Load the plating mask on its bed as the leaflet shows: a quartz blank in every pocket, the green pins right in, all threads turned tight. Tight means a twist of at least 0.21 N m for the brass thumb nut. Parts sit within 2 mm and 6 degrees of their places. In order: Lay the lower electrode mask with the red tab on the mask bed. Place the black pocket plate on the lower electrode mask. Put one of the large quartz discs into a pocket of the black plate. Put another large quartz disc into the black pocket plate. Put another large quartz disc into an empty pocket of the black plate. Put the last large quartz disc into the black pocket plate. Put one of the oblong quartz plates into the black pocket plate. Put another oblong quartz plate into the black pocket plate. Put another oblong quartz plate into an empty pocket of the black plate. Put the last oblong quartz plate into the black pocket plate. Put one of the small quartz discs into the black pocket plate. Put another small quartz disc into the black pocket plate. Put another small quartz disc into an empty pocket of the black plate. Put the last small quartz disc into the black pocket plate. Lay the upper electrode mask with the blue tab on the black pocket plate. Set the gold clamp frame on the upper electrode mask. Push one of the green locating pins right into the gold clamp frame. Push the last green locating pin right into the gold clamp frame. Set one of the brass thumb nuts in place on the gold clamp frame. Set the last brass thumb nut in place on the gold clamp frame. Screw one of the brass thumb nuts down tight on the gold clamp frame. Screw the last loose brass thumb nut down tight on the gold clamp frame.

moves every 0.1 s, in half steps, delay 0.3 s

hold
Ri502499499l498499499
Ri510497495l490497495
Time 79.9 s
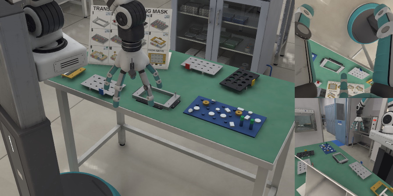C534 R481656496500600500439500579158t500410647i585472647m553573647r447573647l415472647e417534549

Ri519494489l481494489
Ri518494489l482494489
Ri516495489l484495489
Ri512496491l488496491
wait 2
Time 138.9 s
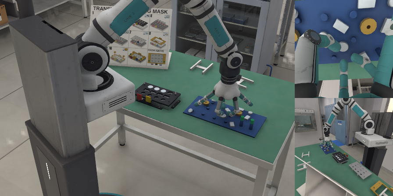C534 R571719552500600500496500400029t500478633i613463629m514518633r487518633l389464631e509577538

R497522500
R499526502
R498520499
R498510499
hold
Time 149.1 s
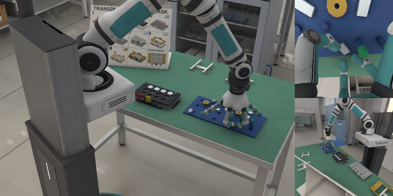C534 R577723537500600500496500400031t500476633i613463629m513519633r486519633l387463629e514581530

hold
Rt500504500m498496500r502497500
Rt500506500m497495500r503496500
Rr503496500
Rt500505499m497495499r503496499
Rt500501499m499499499r500499499
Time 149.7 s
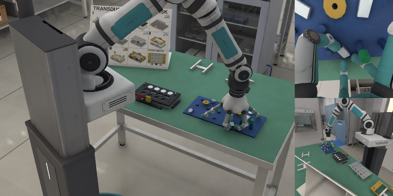C534 R577725537500600500495500400028t500478633i613463629m513518633r487518633l387463629e514582530

Rt500503497i498501502m498498497r502497497l501501501
Rt500504497i494502505m497497497l505502504
Rt500504497l507502506
Ri494502505l506502505
Ri494502505l503501502
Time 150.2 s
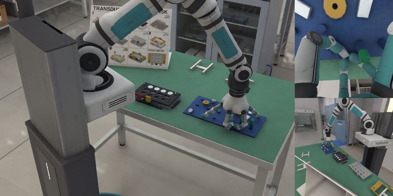C534 R577725537500600500495500400023t500481633i611464631m511515633r488516633l390464632e514582530

Ri494502505l501500501
Ri494502504
Ri494502504
R499492502i494502504m497497498r503496497
R497482500i493502504
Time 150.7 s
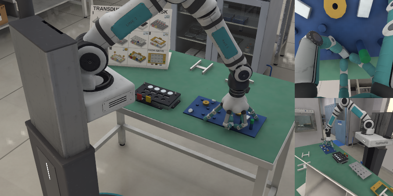C534 R577725537500600500496500400023t500481633i602467638m511515633r488516633l398467639e514582530

R491470505500496500500
R478458513500492500500
R453454531500484500500i498501501m497498498
R425458552500474500500
R405468567500468500500
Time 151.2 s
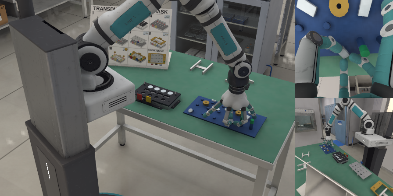C534 R575719539500600500498500400023t500481633i595469642m511515633r488516633l398467638e510577531

R398478572500466500500
R397484573500464500500
R397488573502464501500
R396492572502464501500
R397496570502464501500
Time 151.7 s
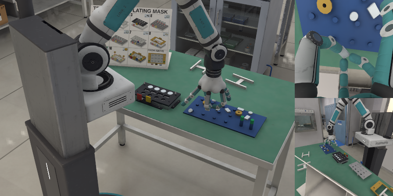C534 R550711556501600500528499404023t500481633i594470643m510516633r488516633l398467638e494565539

R398498572500464503500
R398500572502464501500
R397502573502464501500
R397504573502464501500
R398510572502464501500m499497498
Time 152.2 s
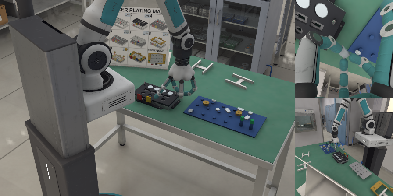C534 R522710576500600500559500419023t500481633i594470643m510516633r488516633l398467638e480559548

R401516568502464501500
R418522557502470501500
R448528537502482501500
R473524519502492501500
R491512505502496501500
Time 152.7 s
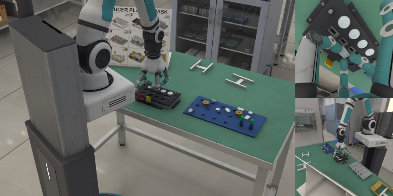C534 R496714595501600500582499442023t500481633i594470643m511516633r489516633l398467638e470559559

hold
hold
hold
hold
hold
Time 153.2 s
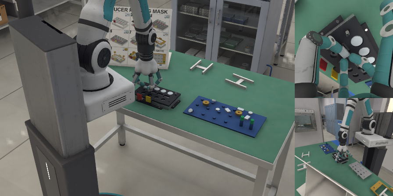C534 R492717597500600500584500446023t500481633i594470643m511516633r489516633l398467638e470561563

R503498497
hold
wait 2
R500510500
R500518500500502500500
R498514499
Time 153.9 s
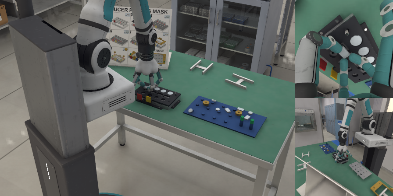C534 R493717597500600500584500446023t500481633i594470643m511516633r489516633l398467638e470561563

hold
R500498497
hold
Rt500503498m499497498r501496498
R500498497t500501499m500499499r500499499
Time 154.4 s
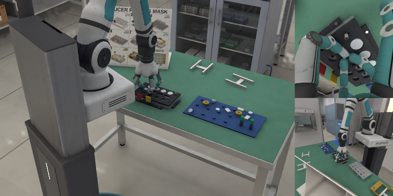C534 R493720598500600500584500445023t500481633i594470643m511516633r489516633l398467638e472563565

R500496497t500499500m500501500r500501500
Rm500501500r500501500
R503492497t500499500m501502500r499502500
R509478495t500496500i509497495m503503500r497503500l495499496
R523466488i514495491r498502500
R559464476i514495490
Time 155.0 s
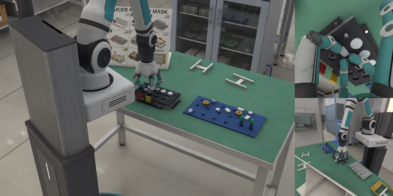C534 R493720598500600500584500445024t500480633i594470643m511516633r488516633l398467638e472563565

R595468465500502500500i510496492l496499497
R614478457i507498494
R621484455500502500500l496498497
R622490454498504499500l496498496
R622494454
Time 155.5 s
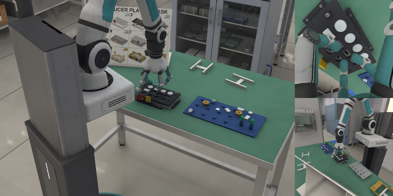C534 R509712592500600500583500444031t500476633i609464632m514519633r486519633l394466636e477560555

R622496454498502499500l496499497
R622498454
R622502454501502498500
R621504455l497499497
R621508455498502499500
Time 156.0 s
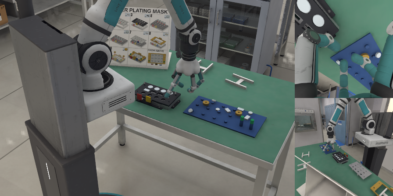C534 R542710580499600500582501442031t500476633i612464630m514519633r486519633l391465633e492566549

R621512455498504499500
R617518457
R608522458500502497500
R581530469
R549532481
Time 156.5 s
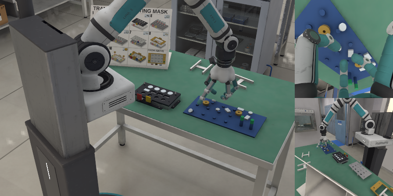C534 R576713568499600500580501440031t500476633i612464630m514519633r486519633l388464630e510579544

R522520492
hold
hold
hold
hold
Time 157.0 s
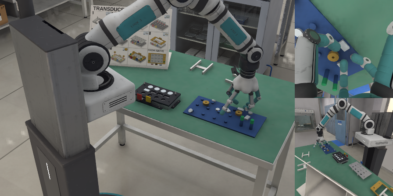C534 R592719562500600500580500440031t500476633i612464630m514519633r486519633l388464630e518589542

hold
R497498500
hold
R497498500
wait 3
R497510500500502500500
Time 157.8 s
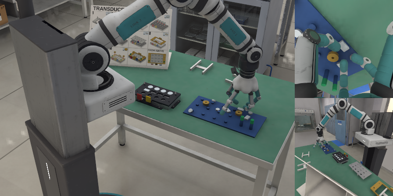C534 R592719562500600500580500440031t500476633i612464630m514519633r486519633l388464629e517589543

R497522500
R497524500
R498518499
R497510497
hold
R498498499
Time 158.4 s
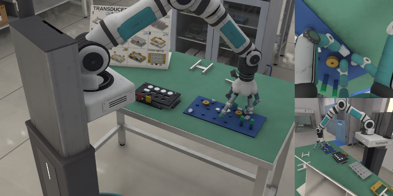C534 R591724563500600500579500439031t500476633i612464630m514519633r486519633l388464629e519592543

hold
Rt500502500m499498500r501499500
Rt500505500m497495500r503496500
Rt500505500
Rt500505500m496495500r503496500
Rt500500499m499499499r503496499
Rt500502498m498498498r501498498
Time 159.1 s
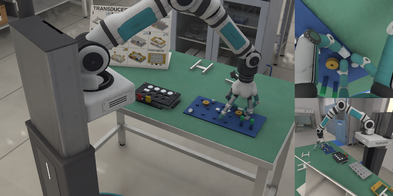C534 R591725562500600500579500439025t500479633i612464630m512516633r488517633l388464629e519592543

Rt500504497i495501505m498497497r502497497l505502505
Rt500505497i494502505l506502505
Ri494502505r502498498l506502505
Rt500504497i494502505l506502505
Ri494502505l506502505
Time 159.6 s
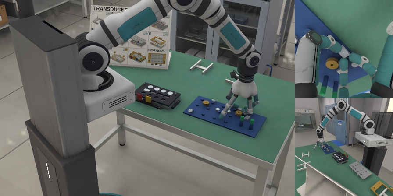C534 R591725562500600500579500439022t500480633i610464632m511515633r489515633l389464631e519592543

Ri494502504l506502505
hold
R498496499i497501502l501500500
R498488499i495501503
R497476500
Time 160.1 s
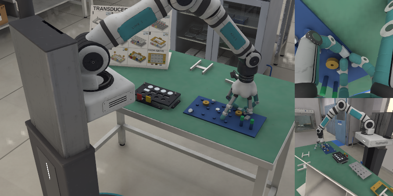C534 R591725562500600500579500439023t500480633i601467639m511515633r489515633l397467638e519592543

R486464504
R468456510
R436456520i498501501m499497498
R408462530
R391472537500498500500
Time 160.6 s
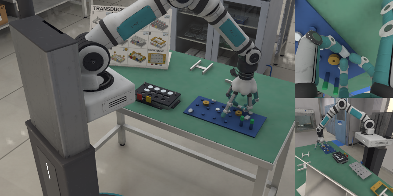C534 R589719563500600500579500439023t500480633i595469642m511515633r489515633l402468642e515586543

R388480537
R387486536
R387490536500498503500
R387492536
R387496536502498501500
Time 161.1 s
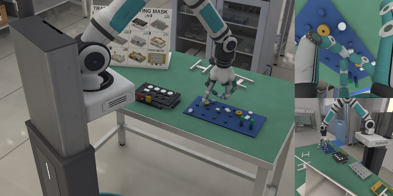C534 R563711572501600500580499440023t500480633i594469643m511515633r489515633l403468642e499570547

R387498536500498500500
R387500536500498500500r501497497
R387504536502496501500
R388508534
R392512532
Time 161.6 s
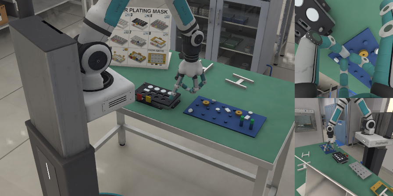C534 R532710582501600500581499441023t500480633i594469643m511515633r489515633l403468642e484562551

R401518532500498503500
R430524522
R460528511
R483518504
hold
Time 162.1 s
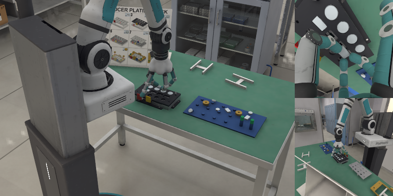C534 R503714592500600500582499443023t500480633i594469643m511515633r489515632l403468642e474560558

R500498497
hold
hold
hold
R503498497
